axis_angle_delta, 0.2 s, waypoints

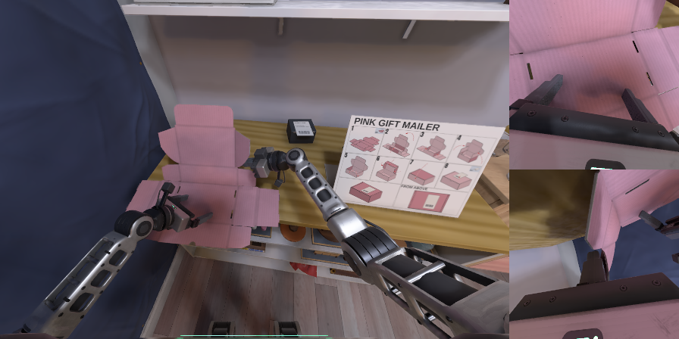R 555 50 898, 31 88 -37, -93 35 4, 0. L 419 202 819, 63 -38 -68, -56 -83 -5, 110. Base. Head 0 48. Camera 117 -2 1345, 67 0 -74, 0 -100 0

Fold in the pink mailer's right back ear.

right position: -3.3 0.8 1.6; rotation: -0.28 -0.54 0.80 14.0
left position: -0.3 0.0 -1.6; rotation: -0.39 0.92 -0.06 3.6; gripper: 11.0
base: 0.0 0.0 0.0
head: 0.1 0.0
